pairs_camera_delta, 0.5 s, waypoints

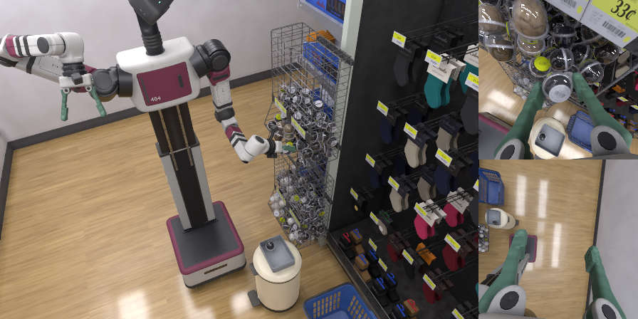R -484 -139 1095, 8 95 30, -98 13 -16, 100. L 210 -43 1557, 69 7 72, 72 -4 -69, 48. Camera 1990, -9 -72 -69

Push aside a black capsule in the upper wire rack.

R: position x=+0 y=+0 z=+0 | L: position x=+21 y=+16 z=+22 rotation rx=-6.4 ry=-0.4 rz=+6.3 grip=-3
